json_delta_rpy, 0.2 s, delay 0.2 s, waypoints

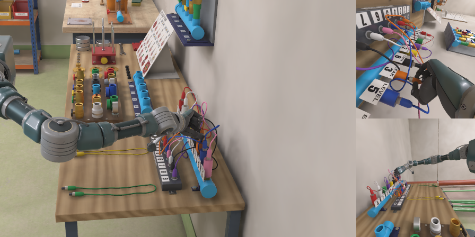R 745 -194 160, 87 0 -50, 1 100 1, 1, tips 16 36 107, 18 58 110, 6 45 63, -10 43 56, -22 42 51. Base. Camera 369 -1564 915, 18 88 -44, 98 -18 5

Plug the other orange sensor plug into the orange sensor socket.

{"arm": {"position": {"x": -1.3, "y": 0.1, "z": 0.9}, "rotation": {"roll": -0.5, "pitch": 0.6, "yaw": 0.0}, "grip": 0.00, "thumb": {"thumb_x": 5.4, "thumb_y": 28.7, "thumb_z": -22.9}, "index": {"index_x": 6.8, "index_y": -29.2, "index_z": -25.1}, "middle": {"middle_x": 0.0, "middle_y": 0.0, "middle_z": 0.2}, "ring": {"ring_x": -0.2, "ring_y": -0.4, "ring_z": 0.0}, "little": {"little_x": 0.5, "little_y": -0.4, "little_z": 0.2}}}
